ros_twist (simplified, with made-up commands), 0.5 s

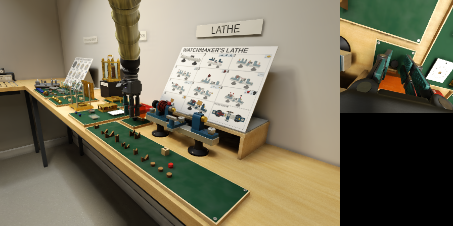R 838 178 47, 0 0 -100, 8 100 0, 32. Base. Camera 312 -523 305, 72 63 -29, 67 -74 3

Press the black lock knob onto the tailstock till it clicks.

twist: {linear: {x: 0.000, y: -0.002, z: -0.018}, angular: {x: 0.00, y: 0.00, z: 0.00}}
gripper: {position: 0.032}
cmd_vel: {linear: {x: 0.000, y: 0.000}, angular: {z: 0.000}}
